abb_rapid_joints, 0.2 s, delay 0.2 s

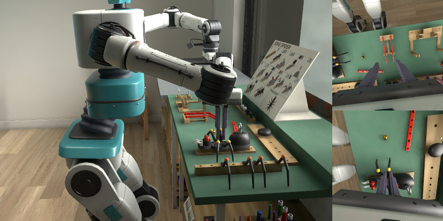R joints 71 29 -84 108 -106 92 1, 397 -86 50, 0 -1 -100, 98 -22 0, 7. L joints 101 47 -102 115 -85 84 -113, 408 192 137, 0 0 -100, -2 100 0, 64. Torso joints 326. Base. Camera 161 -1146 497, 4 95 -31, 100 -5 -2
T_ROB_R: MoveAbsJ [71.4,28.9,-84.1,107.9,-106.3,92.3,0.7], vmax, fine, tool0;
T_ROB_R: g_MoveTo 7.0;
T_ROB_L: MoveAbsJ [100.5,47.4,-101.8,114.6,-85.2,83.6,-112.7], vmax, fine, tool0;
T_ROB_L: g_MoveTo 63.7;
Set_torso [326.2];
Set_base [0.0,0.0,0.0];

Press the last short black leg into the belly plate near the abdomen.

T_ROB_R: MoveAbsJ [70.7,28.9,-84.7,107.1,-107.1,91.3,0.0], vmax, fine, tool0;
T_ROB_R: g_MoveTo 0.0;
T_ROB_L: MoveAbsJ [100.5,47.2,-101.7,114.0,-85.0,83.7,-113.1], vmax, fine, tool0;
Set_torso [325.2];
Set_base [-0.1,-0.1,0.0];
